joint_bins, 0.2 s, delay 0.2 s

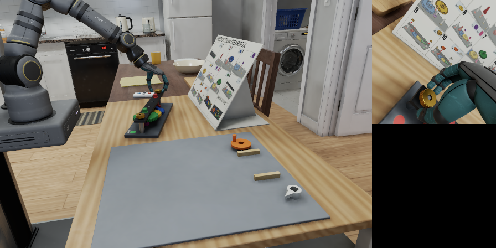R joints -61 24 -45 115 -11 18 45, 504 117 77, -2 -1 -100, 98 -22 -2, 34, tips 12 16 105, 20 62 105, 5 62 105. Torso joints 470. Base. Camera 443 -945 363, 15 91 -39, 98 -18 -4

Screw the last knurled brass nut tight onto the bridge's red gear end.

211 125 205 126 195 130 9 108 128 128 128 128 128 128 128 128 128 128 128 128 128
